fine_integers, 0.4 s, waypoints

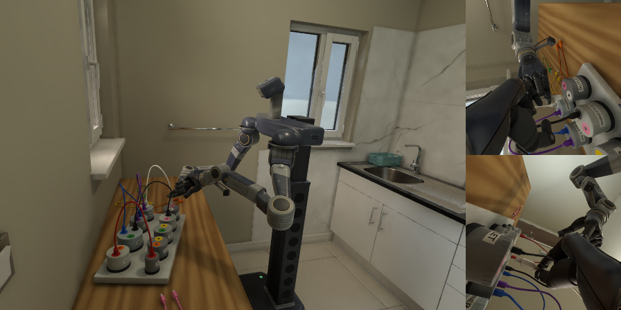R 537 7 979, 81 55 -19, -53 84 15, 0, tips 15 39 125, 17 51 126, 6 45 63, -10 43 56, -22 42 51. L 488 79 1013, 76 -8 -64, 10 99 0, 15, tips 17 -26 106, 17 -68 108, 6 -44 74, -10 -40 66, -21 -39 59. Base. Camera 611 1181 1504, -29 -92 -26, -96 28 6
53671,683,97908,-3951,17507,5386,0,1496,3883,12510,1681,5105,12554,636,4491,6277,-991,4319,5591,-2183,4188,5079,48827,7895,101332,1149,22668,-572,1531,1727,-2571,10645,1706,-6840,10770,603,-4364,7412,-978,-4008,6610,-2111,-3934,5946,0,0,0

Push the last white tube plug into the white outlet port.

53646,796,97563,-4275,17373,4976,0,1628,5212,12095,1922,4009,12159,637,4494,6270,-1003,4344,5585,-2143,4189,5069,48832,7907,101374,1155,22677,-561,1582,1728,-2564,10647,1688,-6885,10774,593,-4376,7470,-983,-3999,6602,-2172,-3944,5893,-4,2,-3
